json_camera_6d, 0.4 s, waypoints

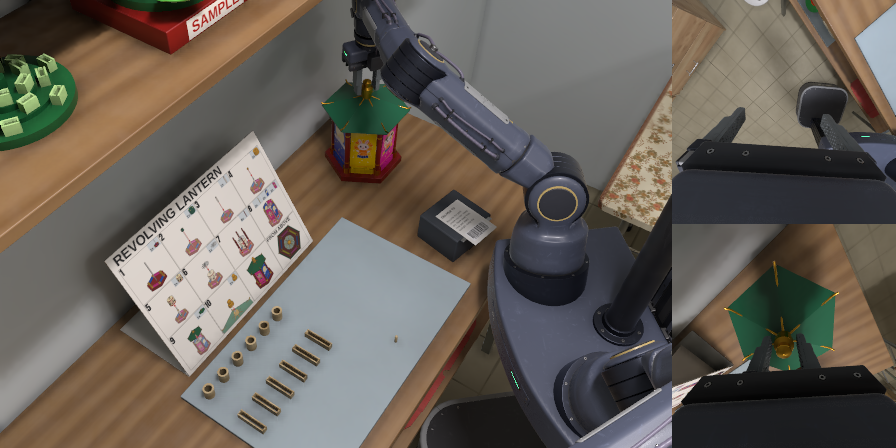R 71 -318 1632, -2 65 76, 92 -30 27, 35. L 188 411 815, -1 65 76, -15 -75 64, 110. Base. Camera 1257, 1 -65 -76
{"right": {"position": [0.071, -0.318, 1.632], "rotation": [-0.400, -0.703, 0.588, 0.916, -0.296, 0.270], "gripper": 0.035}, "left": {"position": [0.188, 0.411, 0.815], "rotation": [-0.988, 0.109, -0.107, -0.152, -0.750, 0.644], "gripper": 0.110}, "base": [0.000, 0.000, 0.000]}

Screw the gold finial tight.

{"right": {"position": [0.071, -0.317, 1.632], "rotation": [-0.651, -0.581, 0.488, 0.759, -0.487, 0.433], "gripper": 0.041}, "left": {"position": [0.188, 0.411, 0.815], "rotation": [-0.988, 0.108, -0.107, -0.152, -0.750, 0.644], "gripper": 0.110}, "base": [0.000, 0.000, 0.000]}
